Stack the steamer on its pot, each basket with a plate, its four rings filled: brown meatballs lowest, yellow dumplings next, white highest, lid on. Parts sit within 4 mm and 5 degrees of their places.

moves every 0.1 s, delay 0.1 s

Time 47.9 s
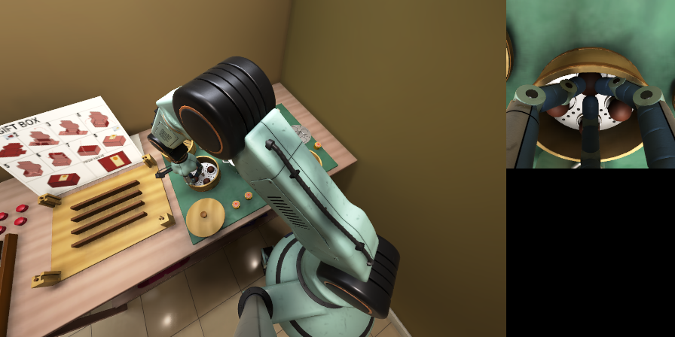C561 R437661330500600500488500599012t500486647i512507646m487507646e492541295

R500481499i502500501
R500478500i501500500
R500485500i499500500
R500495500
hold
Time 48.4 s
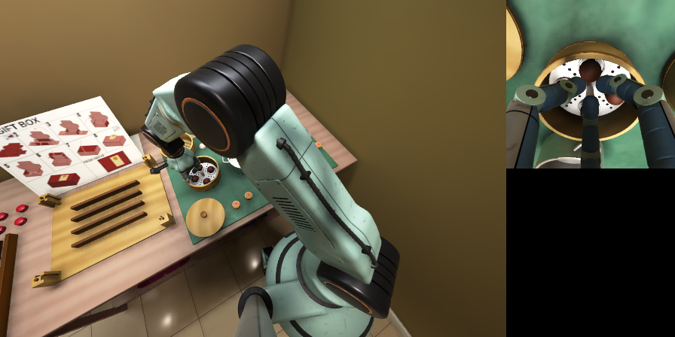C561 R437652330500600500488500599013t500486647i513507647m487507646e495537293

hold
R502495499500504500500
R504490499501508500500
R508491498501511500500
R511495497500515500500
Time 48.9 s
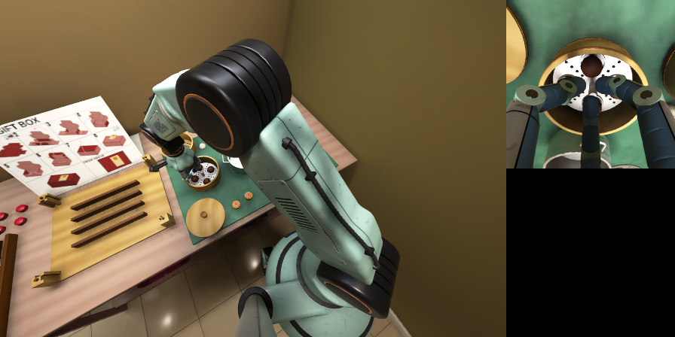C561 R439649329500600501498499600013t500486647i512507647m487507646e497534291

R512499497500516500500
R511501498500516500500
R511502497500516500500
R512504497500516500500
R512504497500516500500
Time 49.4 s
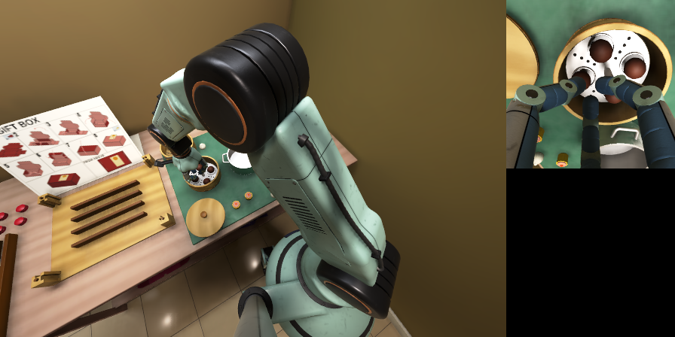C561 R446650328500600501529500596013t500486647i512507647m487507646e500531291

R512504497500516500500
R512504497500513500500
R512504497500510500500
R507502498
hold
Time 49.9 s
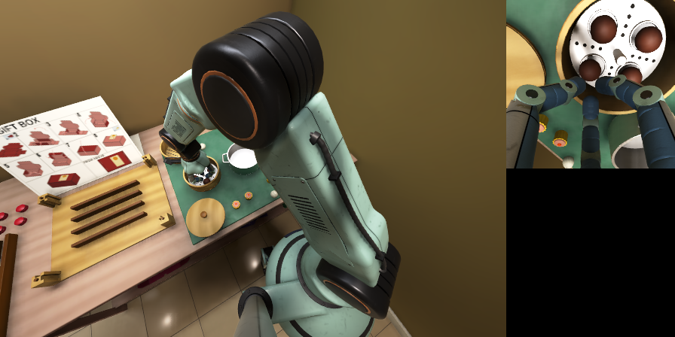C561 R451652326500600501548500588013t500486647i512507647m487507646e503529290

R500500500
hold
R500501500
R500506500
R500511500
R500516500
R500518500
